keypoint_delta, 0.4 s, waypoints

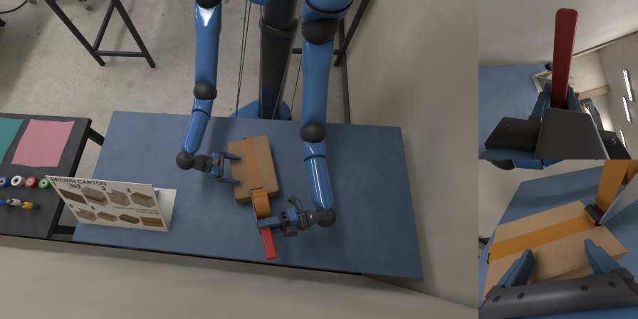R -66 945 299, 85 53 -2, -2 0 -100, 94. L 27 844 56, -99 0 -15, -8 -86 51, 28. Base. Camera 1067, -6 94 34, 100 6 0

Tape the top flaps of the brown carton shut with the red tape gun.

R502507500498502501498503501 L499495502502522487497474515 B500500500
